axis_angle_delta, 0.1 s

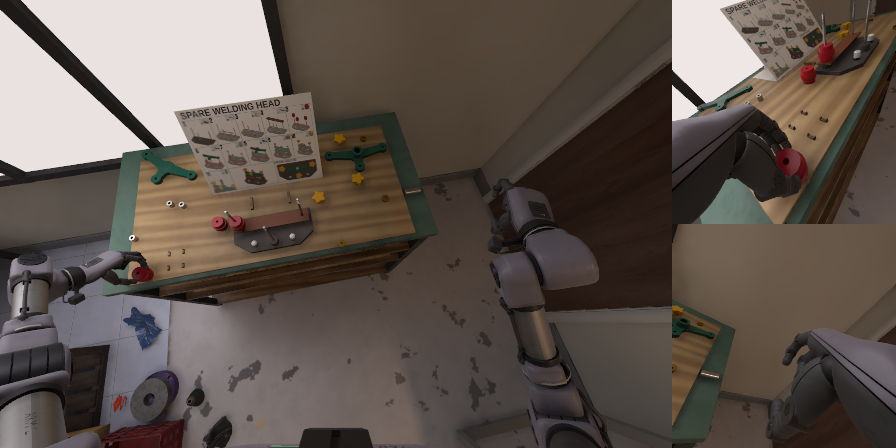R 469 -380 311, 34 -7 -94, 92 -18 34, 31, tips 15 15 109, 24 78 110, 5 43 74, -11 40 66, -27 38 59. L 362 634 53, -9 -24 -97, -94 33 0, 36, tips 15 -18 124, 22 -68 125, 5 -71 125, -11 -40 66, -27 -38 59. Base. Head 0 69. Camera 216 0 854, 36 0 -93, 0 -100 0

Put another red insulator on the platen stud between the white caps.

right position: 0.0 0.0 0.0; gripper: 3.1; thumb: 0.0 0.0 0.0; index: 0.0 0.0 0.0; middle: 0.0 0.0 -0.1; ring: 0.0 0.0 -0.1; little: 0.0 0.0 0.0
left position: 0.1 -0.1 0.7; gripper: 1.9; thumb: 0.2 -2.5 -0.6; index: -0.1 1.0 -0.3; middle: 0.0 1.1 -0.4; ring: 0.0 0.0 -0.3; little: 0.0 0.0 -0.3
base: 0.0 0.0 0.0
